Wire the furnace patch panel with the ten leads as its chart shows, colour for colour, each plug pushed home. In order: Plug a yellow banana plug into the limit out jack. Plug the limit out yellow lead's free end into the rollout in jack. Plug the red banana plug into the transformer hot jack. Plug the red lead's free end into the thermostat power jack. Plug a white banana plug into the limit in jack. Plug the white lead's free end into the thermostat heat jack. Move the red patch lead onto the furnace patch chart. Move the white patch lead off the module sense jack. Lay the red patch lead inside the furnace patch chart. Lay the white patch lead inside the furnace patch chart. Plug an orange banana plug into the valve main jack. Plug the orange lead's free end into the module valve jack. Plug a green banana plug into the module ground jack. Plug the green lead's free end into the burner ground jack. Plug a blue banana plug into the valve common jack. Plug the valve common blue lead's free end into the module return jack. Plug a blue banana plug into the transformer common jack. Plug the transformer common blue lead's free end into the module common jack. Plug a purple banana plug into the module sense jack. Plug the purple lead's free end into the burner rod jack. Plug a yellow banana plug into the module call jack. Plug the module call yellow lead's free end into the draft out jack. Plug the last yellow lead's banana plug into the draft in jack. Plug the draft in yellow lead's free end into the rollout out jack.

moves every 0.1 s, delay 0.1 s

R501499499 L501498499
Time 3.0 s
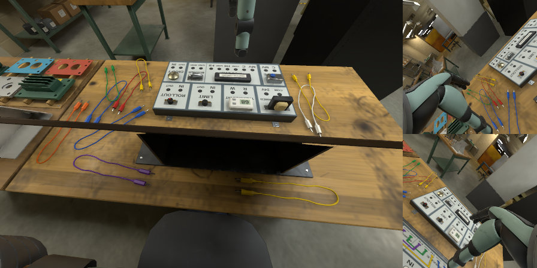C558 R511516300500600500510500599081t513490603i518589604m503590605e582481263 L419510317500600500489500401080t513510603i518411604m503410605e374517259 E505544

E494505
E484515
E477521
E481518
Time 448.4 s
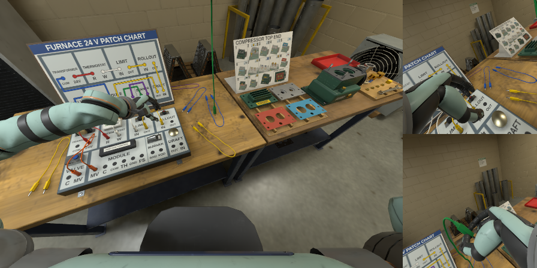C554 R517494347425547546552500585003t515527590i516547592m505537553e595519296 L458589342536592517504516401037t513485604i520436605m505436605e377557278 E500549

hold
hold
hold
hold
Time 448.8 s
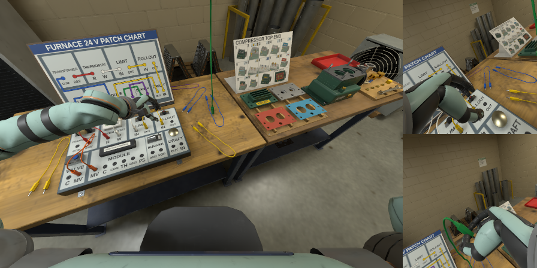C554 R517494347425547546552500585003t515527590i516547592m505537553e595519296 L458589342536592517504516401037t513485604i520436605m505436605e377557278 E500549

hold
hold
hold
hold
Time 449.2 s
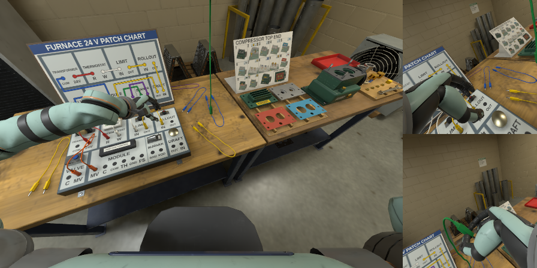C554 R517494347425547546552500585003t515527590i516547592m505537553e595519296 L458589342536592517504516401037t513485604i520436605m505436605e377557278 E500549

hold
hold
hold
hold
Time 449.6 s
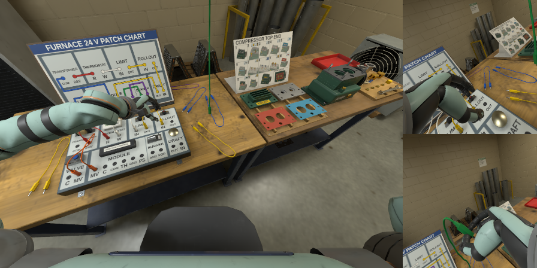C554 R517494347425547546552500585003t515527590i516547592m505537553e595519296 L458589342536592517504516401037t513485604i520436605m505436605e377557278 E500549

hold
hold
hold
hold
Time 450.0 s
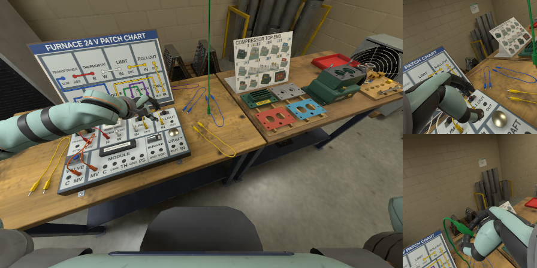C554 R517494347425547546552500585003t515527590i516547592m505537553e595519296 L458589342536592517504516401037t513485604i520436605m505436605e377557278 E500549

hold
hold
hold
hold
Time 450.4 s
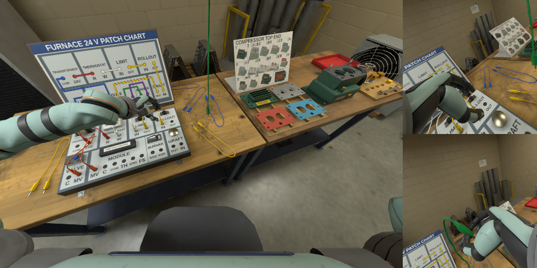C554 R517494347425547546552500585003t515527590i516547592m505537553e595519296 L458589342536592517504516401037t513485604i520436605m505436605e377557278 E500549

hold
hold
hold
hold
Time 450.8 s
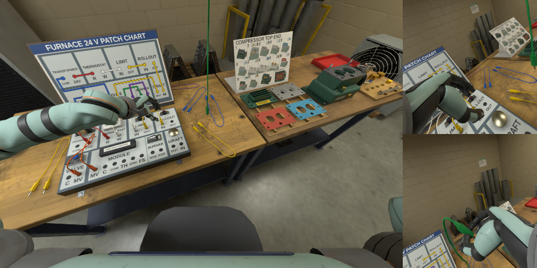C554 R517494347425547546552500585003t515527590i516547592m505537553e595519296 L458589342536592517504516401037t513485604i520436605m505436605e377557278 E500549

hold
hold
hold
hold
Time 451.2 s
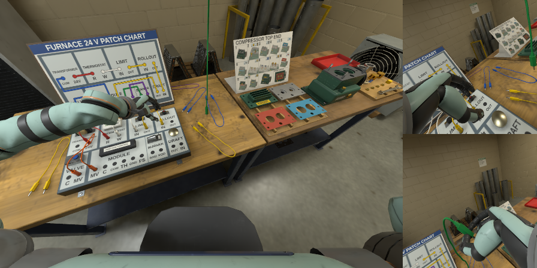C554 R517494347425547546552500585003t515527590i516547592m505537553e595519296 L458589342536592517504516401037t513485604i520436605m505436605e377557278 E500549

hold
hold
hold
hold
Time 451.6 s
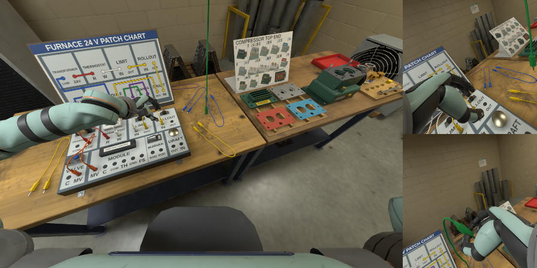C554 R517494347425547546552500585003t515527590i516547592m505537553e595519296 L458589342536592517504516401037t513485604i520436605m505436605e377557278 E500549

hold
hold
hold
hold
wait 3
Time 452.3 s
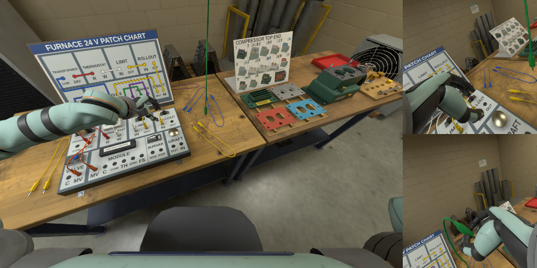C554 R517494347425547546552500585003t515527590i516547592m505537553e595519296 L458589342536592517504516401037t513485604i520436605m505436605e377557278 E500549

hold
L512499502i500501500m500501500
L525500505t500494499i499504499m500504499
L538501508t500499500i500501500m500501500
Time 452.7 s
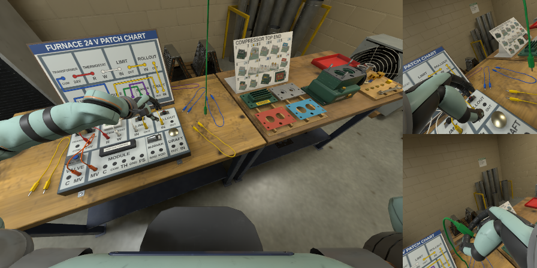C553 R517494347425547546552500585003t515527590i516547592m505537553e595519296 L460589343536592517504516401037t513485604i520436605m505436605e379559280 E500549

L548502511t500493499i500504499m500504499
L553502512t500501500i500499500m500499500
L552502511t500500501i500501500m500502500
L547501509t500500501
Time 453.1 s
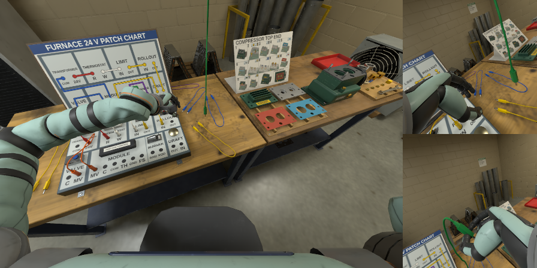C554 R517494347425547546552500585003t515527590i516547592m505537553e595519296 L480591347535592516504516401029t513481604i520440605m505439605e395566294 E500549

L542500506t501493499i500503500m500504499
L534500504t500499500i500500501m500501500e532502516
L527499502i500500501m500499500
L519498500
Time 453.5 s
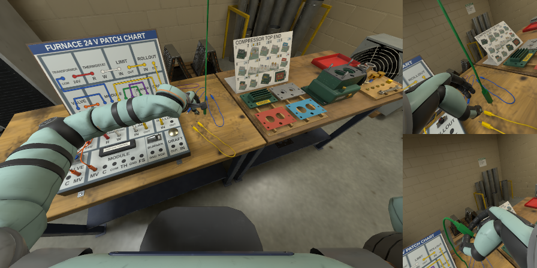C554 R517494347425547546552500585003t515527590i516547592m505537553e595519296 L499592351535592516504516401025t513478604i520440605m505441604e412568304 E500549

L512498499
L506499498i500500499
hold
hold
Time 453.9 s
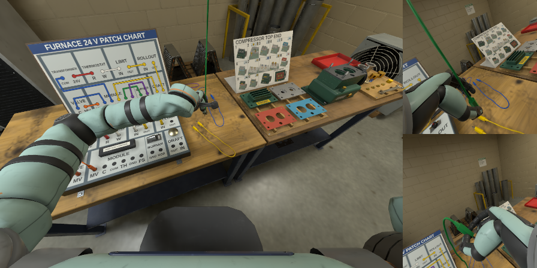C554 R517494347424547546552500585003t515527590i516547592m505537553e595519296 L505592351535592517504516401029t513481604i520440606m505439605e418569306 E500549

Lt500498500i500503500m500502500
L499498499500499500500t500495500i500504500m500504500
hold
Lt500496500i500504500m500504500
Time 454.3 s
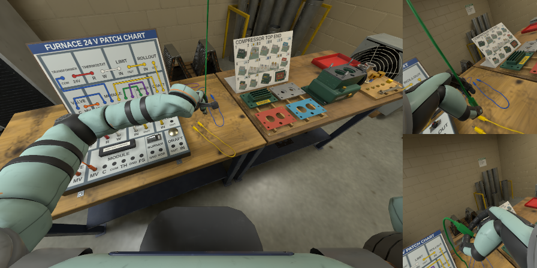C554 R517494347424547546552500585003t515527590i516547592m505537553e595519296 L505592351535592517505516401025t513479604i520442605m505441605e418569306 E500549

Lt500496500i500504500m500504500
Li500504500m500504500
Lt500497500i500504500m500504500
Lt500496500i500504500m500504500
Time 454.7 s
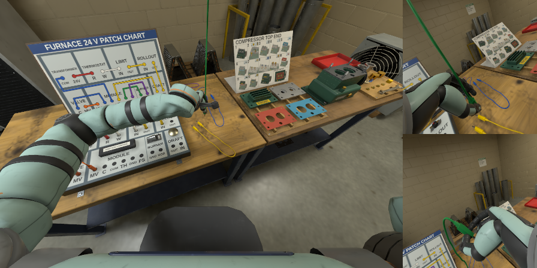C554 R517494347424547546552500585003t515527590i516547592m505537553e595519296 L505592351535592517505516401015t513474604i520446605m505446605e418569306 E500549

Lt500496500i500504500m500504500
Lt500496500i500504500m500504500
Li500504500m500502500
Lt499501500i500505500m500499500
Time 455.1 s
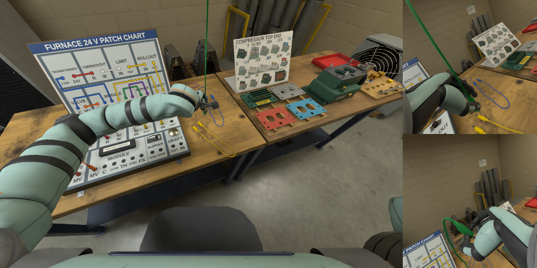C554 R517494347424547546552500585003t515527590i516547592m505537553e595519296 L505592351535592517505516401008t513471605i520451605m505450605e418569306 E500549

Li500505500
Li500505500
Lt500493498i499501499m500504499
Lt501486496i499503498m500507498
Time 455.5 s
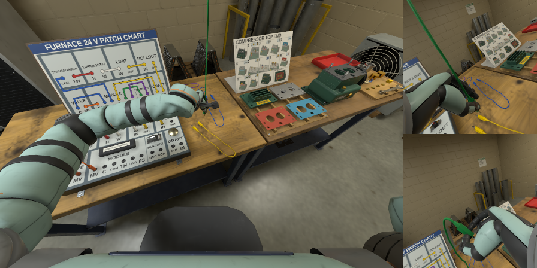C554 R517494347424547546552500585003t515527590i516547592m505537553e595519296 L505592351535592517505516401007t512472605i520456606m505449605e418569306 E500549

Lt502482494i498505497m499509497
Lm499509496
Lm499511495
Lt500488495
